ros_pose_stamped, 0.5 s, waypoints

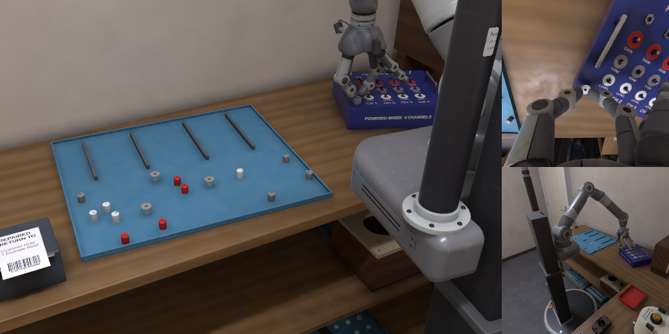R 614 -102 908, 1 -5 -100, 15 -99 5, 8, tips 0 -17 176, 30 125 157, 0 15 179, -30 124 158. Base. Camera -567 600 1549, 79 -28 -55, -33 -94 0
pose: {position: {x: 0.6141, y: -0.1022, z: 0.9081}, orientation: {x: 0.997, y: 0.073, z: 0.001, w: 0.024}}
gripper: {position: 0.0081}
thumb: {thumb_x: 0.0000, thumb_y: -0.0166, thumb_z: 0.1758}
index: {index_x: 0.0303, index_y: 0.1252, index_z: 0.1565}
middle: {middle_x: 0.0000, middle_y: 0.0149, middle_z: 0.1785}
ring: {ring_x: -0.0303, ring_y: 0.1236, ring_z: 0.1581}
base: {forward: 0.0000, left: 0.0000, turn_left: 0.000}

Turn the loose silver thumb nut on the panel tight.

pose: {position: {x: 0.6140, y: -0.1023, z: 0.8982}, orientation: {x: 0.975, y: 0.220, z: 0.004, w: 0.024}}
gripper: {position: 0.0076}
thumb: {thumb_x: 0.0000, thumb_y: -0.0169, thumb_z: 0.1759}
middle: {middle_x: 0.0000, middle_y: 0.0148, middle_z: 0.1786}
ring: {ring_x: -0.0303, ring_y: 0.1251, ring_z: 0.1573}
